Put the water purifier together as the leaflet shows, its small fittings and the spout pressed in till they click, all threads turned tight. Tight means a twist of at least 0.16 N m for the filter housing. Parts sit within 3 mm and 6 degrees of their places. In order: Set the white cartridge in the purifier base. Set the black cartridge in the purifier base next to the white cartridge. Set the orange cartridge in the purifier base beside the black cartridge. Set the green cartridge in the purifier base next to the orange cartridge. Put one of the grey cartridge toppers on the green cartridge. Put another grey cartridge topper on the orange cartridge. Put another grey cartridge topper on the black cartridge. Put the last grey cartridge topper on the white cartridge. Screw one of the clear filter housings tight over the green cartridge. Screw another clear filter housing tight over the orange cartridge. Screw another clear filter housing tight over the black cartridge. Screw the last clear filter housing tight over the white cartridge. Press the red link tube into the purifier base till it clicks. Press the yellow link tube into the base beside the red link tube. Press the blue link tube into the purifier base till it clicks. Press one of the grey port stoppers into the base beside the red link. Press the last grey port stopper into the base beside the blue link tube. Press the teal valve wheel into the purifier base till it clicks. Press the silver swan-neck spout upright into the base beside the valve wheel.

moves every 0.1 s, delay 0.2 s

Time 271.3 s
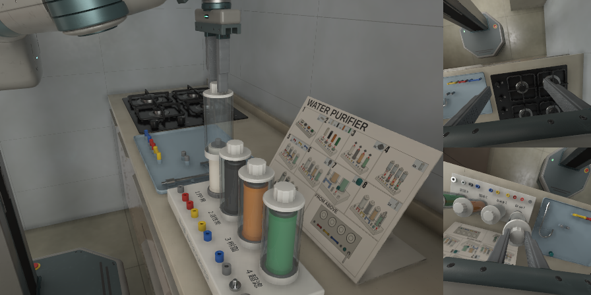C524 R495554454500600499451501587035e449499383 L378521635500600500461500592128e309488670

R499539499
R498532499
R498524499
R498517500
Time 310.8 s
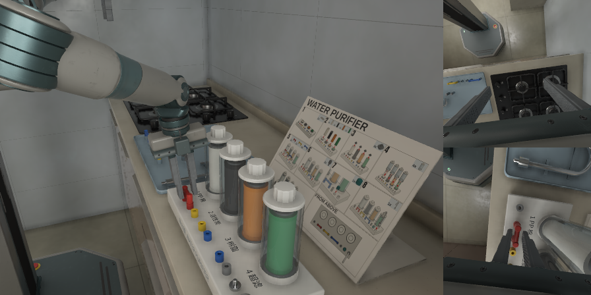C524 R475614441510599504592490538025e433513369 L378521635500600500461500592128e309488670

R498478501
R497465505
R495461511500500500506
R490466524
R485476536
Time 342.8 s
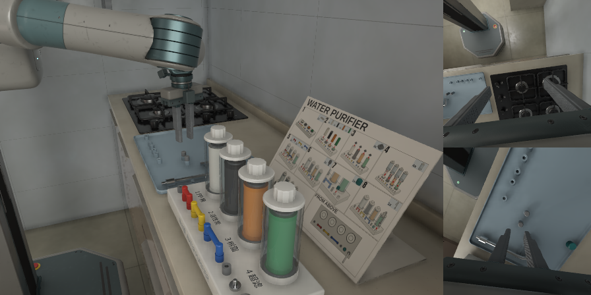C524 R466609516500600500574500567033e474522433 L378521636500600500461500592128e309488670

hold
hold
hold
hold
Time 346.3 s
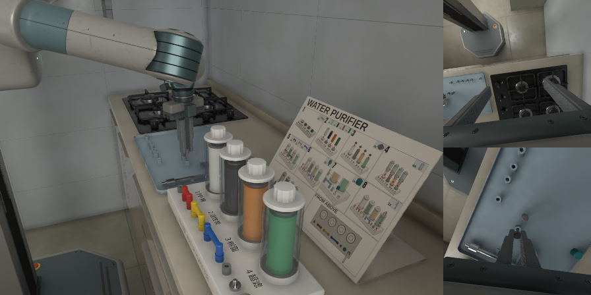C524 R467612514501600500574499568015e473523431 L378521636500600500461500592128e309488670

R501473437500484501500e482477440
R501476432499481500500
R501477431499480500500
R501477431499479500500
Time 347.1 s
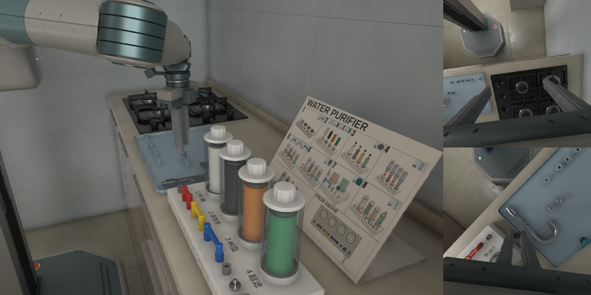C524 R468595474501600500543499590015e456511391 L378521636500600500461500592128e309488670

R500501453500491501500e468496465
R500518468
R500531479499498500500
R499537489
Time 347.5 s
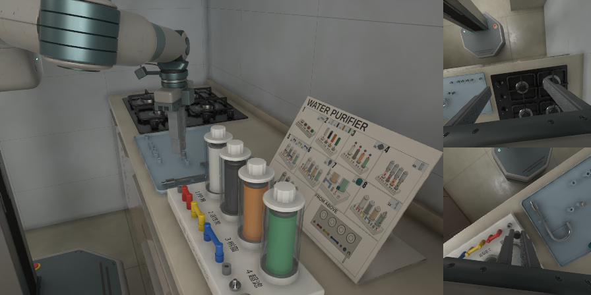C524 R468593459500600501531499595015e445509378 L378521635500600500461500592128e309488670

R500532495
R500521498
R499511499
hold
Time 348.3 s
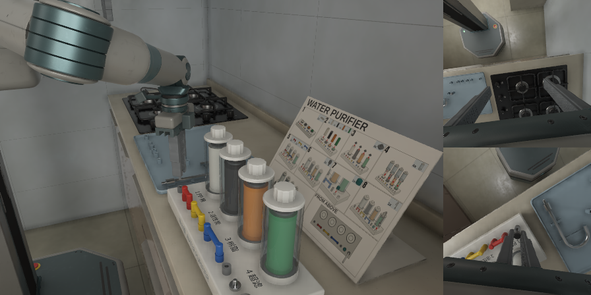C524 R469606456500600500530500595015e444513378 L378521635500600500461500592128e309488670

hold
R499499500
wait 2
R499503501
R499507501
R499510500
R499511500
R499509499
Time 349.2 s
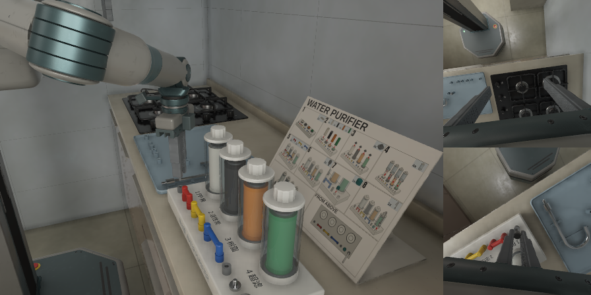C524 R469608456500600500530500595015e445514379 L378521635500600500461500592128e309488670

R499507500
R499505500
R499504500
R499504499
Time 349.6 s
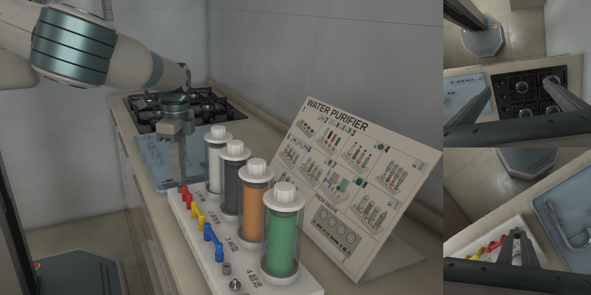C524 R469611456500600500530500595015e445515379 L378521635500600500461500592128e309488670

R499505499
hold
hold
hold
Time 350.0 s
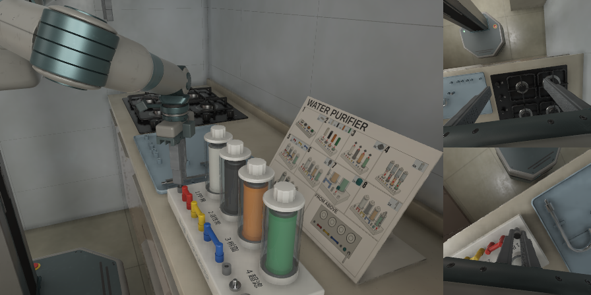C524 R469612456500600500530500595015e446515379 L378521635500600500461500592128e309488670

R498501499
R498501498
R499501497
R500501498
R501499499
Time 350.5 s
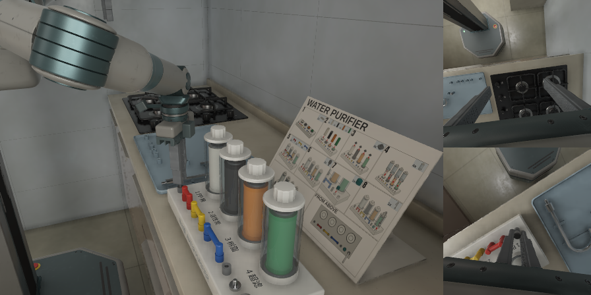C524 R469612456500600500530500595015e445515379 L379521635500600500461500592128e309488670

R501499500
R502499501
R501499502
R500499503
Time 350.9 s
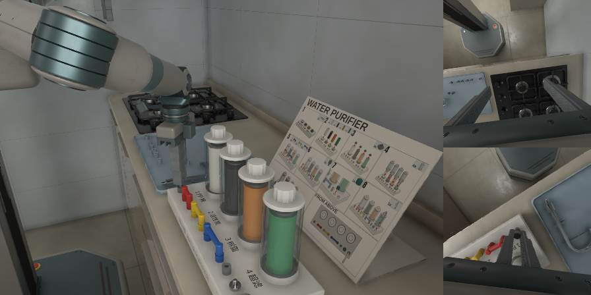C524 R469612456500600500530500595015e445515379 L378521635500600500461500592128e309488670

R499499503
R498499502
R497499502
R496499501
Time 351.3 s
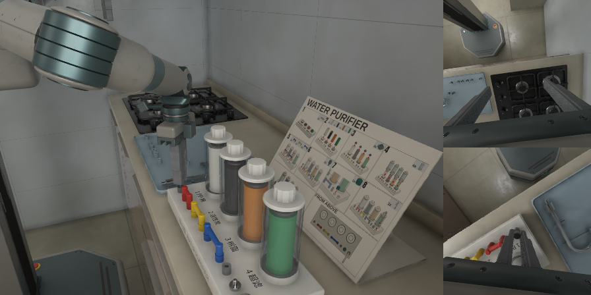C524 R469612456500600499531501595015e446516380 L378521635500600500461500592128e309488670

R496499500
R497499499
R498499498
hold
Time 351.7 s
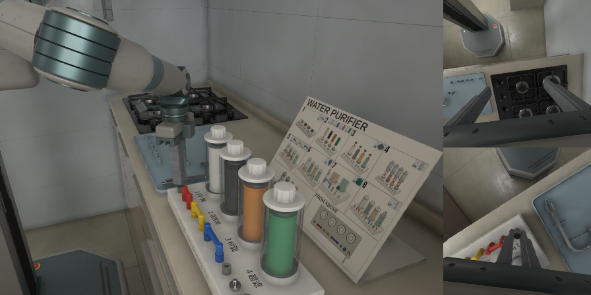C524 R469612456501600499530500595015e446516379 L379521635500600500461500592128e309488670

R499500500
hold
hold
hold
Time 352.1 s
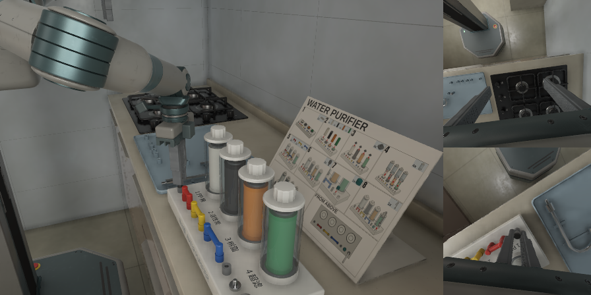C524 R468613456500600500530500595015e445516379 L378521635500600500461500592128e309488670

hold
R499503500
R499506501
R499510501
R499512501
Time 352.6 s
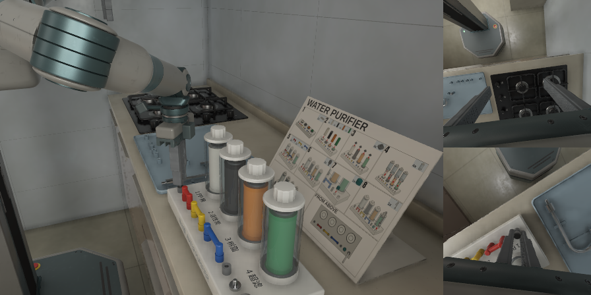C524 R469614456500600500530500595015e446516380 L378521635500600500461500592128e309488670

R498514500e504502504
R498515501
R498515501
hold
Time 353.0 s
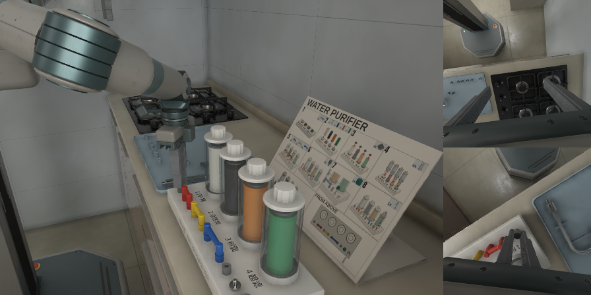C524 R469615456501600499531500595016e446516380 L378521635500600500462500592128e309488670

hold
hold
hold
hold
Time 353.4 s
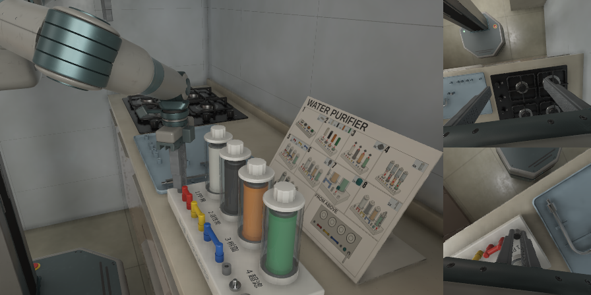C524 R469615456501600499531501595015e447516381 L378521635500600500461500592128e309488670

R498509501
R498504501
R498500501
R498497501
R498496501
hold
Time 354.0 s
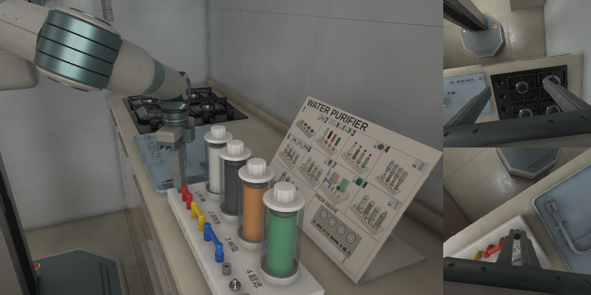C524 R469615456500600499530501595015e446516380 L379521635500600500461500592128e309488670

hold
hold
hold
R499496501501500500511
hold
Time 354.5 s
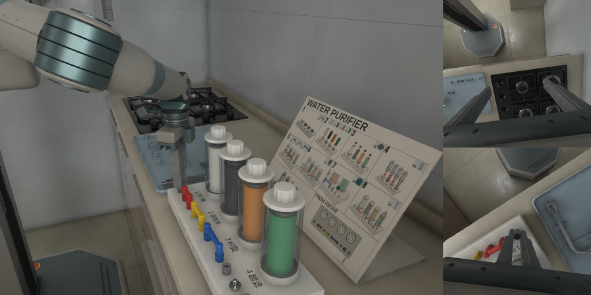C524 R469615456500600500530500595015e446516380 L379521635500600500461500592128e309488670

hold
R499498500
hold
hold
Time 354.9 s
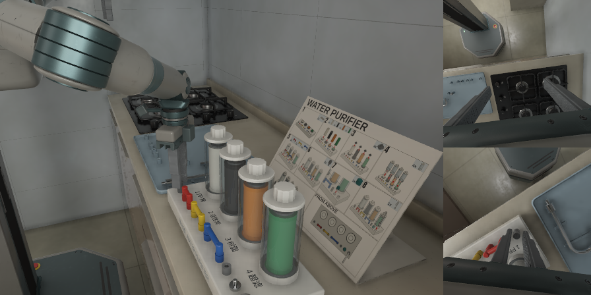C524 R468614456500600500530500595026e446516380 L378521635500600500461500592128e309488670

R499489500
R499478501
R499466506
R498461512500500500506
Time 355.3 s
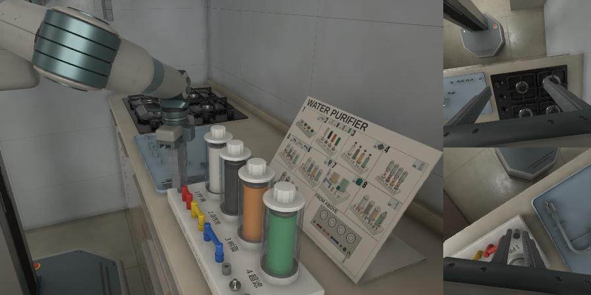C524 R468613456500600500530500595026e445515379 L379521635500600500461500592128e309488670

R497466525
R496476538
R495488552e537499544
R495496562e543501557
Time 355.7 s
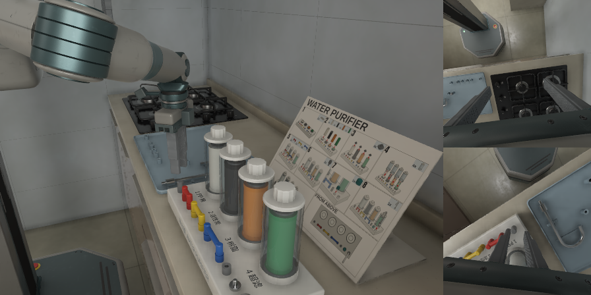C524 R468601462501600500530499595032e449512382 L378521635500600500461500592128e309488670

R494501568
R493503570
R493504570500500500500
R493504570
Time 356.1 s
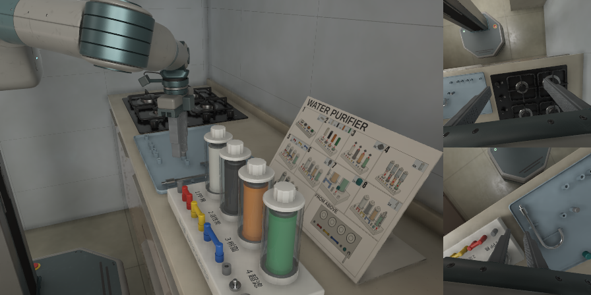C524 R467601480500600500530500595032e462513401 L379521636500600500461500592128e309488670

R493504570e528509571
R493504570e524506572
R493506568
R494509563
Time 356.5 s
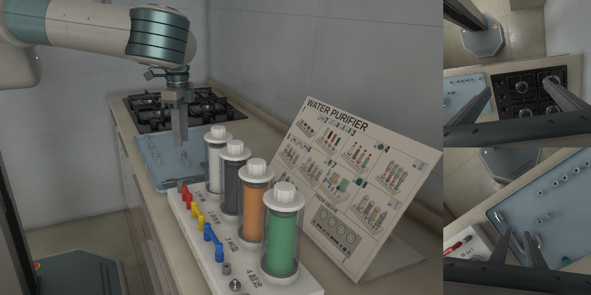C524 R465602502500600499531501595032e472516423 L378521636500600500461500592128e309488670

R495518551
R496527537501500500500
R497531521
R498529510
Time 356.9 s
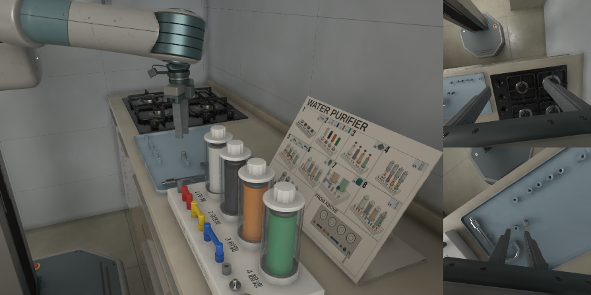C524 R463606522500600499530501595032e475520442 L378521636500600500461500592128e309488670

R499519504
hold
hold
hold
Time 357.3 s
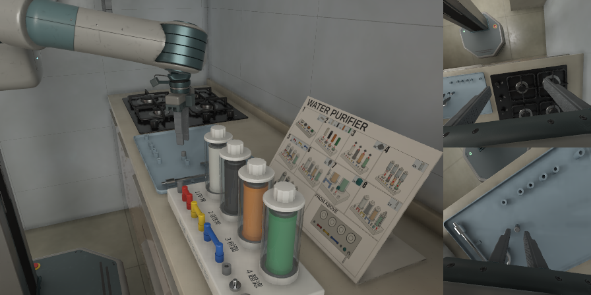C524 R463615526500600499531501595032e475525445 L378521636500600500461500592128e309488670

hold
hold
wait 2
R500500498
hold
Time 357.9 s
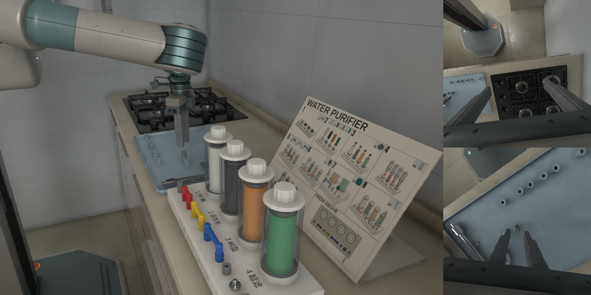C524 R463615526500600500531500595032e475525445 L378521636500600500461500592128e309488670

hold
R499506497
R499512497
R499520497
R499523498
R499521499
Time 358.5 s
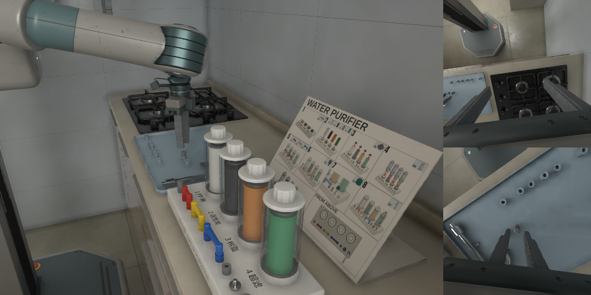C524 R463618526500600500531500595032e474527445 L378521636500600500461500592128e309488670

R500517499
hold
hold
R499501499
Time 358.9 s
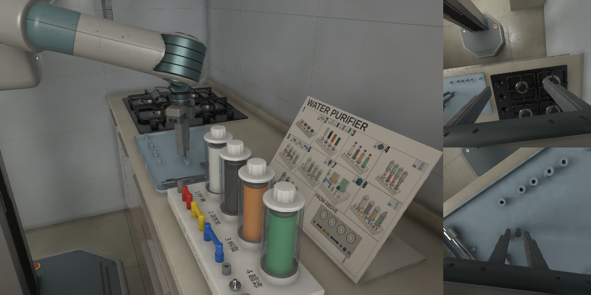C524 R463624526500600500531500595032e474531446 L378521636500600500461500592128e309488670

R499500499500500500468
hold
hold
hold
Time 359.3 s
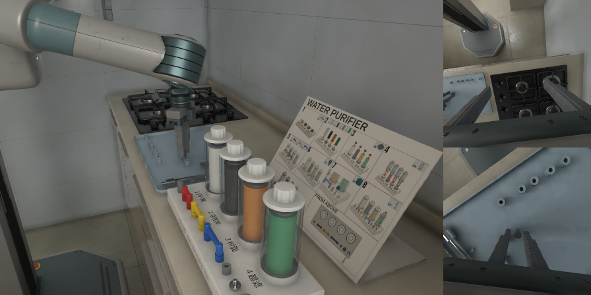C524 R463625526500600500531500595017e474531446 L378521636500600500461500592128e309488670

hold
hold
R500488498
R500476497
R500461493e504476491
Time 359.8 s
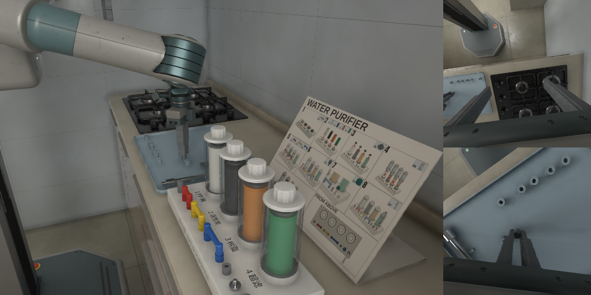C524 R463625526500600500531500595015e474531446 L378521636500600500461500592128e309488670

R500454486e504470484
R500458471
R501466457500501500500
R502477442500503501500
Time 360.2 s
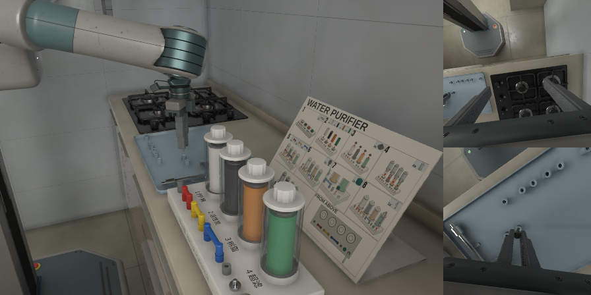C524 R463614524500600500531500595015e475523441 L378521636500600500461500592128e309488670

R503484432500504501500
R504488427500505500500
R504489425500505500500e474487429
R505490425499506500500e470486429
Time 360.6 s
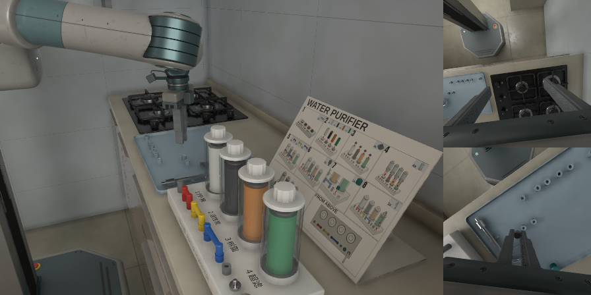C524 R464606503500600501534500594015e470518420 L378521636500600500461500592128e309488670

R506490425499506500500e465487430
R508490425499506500500e461488433
R509490426500505500500e457490437
R511490426500505500500e454489440
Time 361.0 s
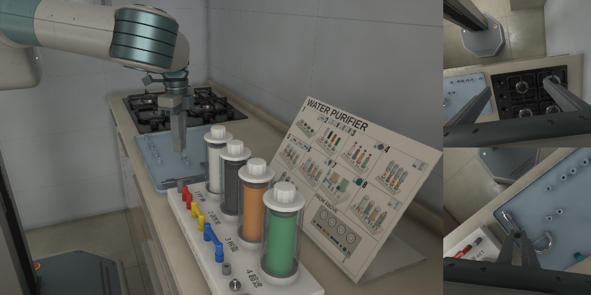C524 R466603482500600500539500592015e460514397 L378521636500600500461500592128e309488670

R512490427500505500500
R515489427499506500500
R516490427499506500500
R518490428499506500500
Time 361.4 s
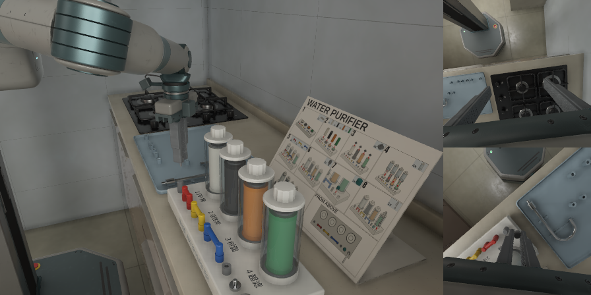C524 R470600456500600501545499589015e444511378 L378521635500600500461500592128e309488670

R520490428499506500500
R522490429499505500500
R523489429500505500500
R525489430500505500500
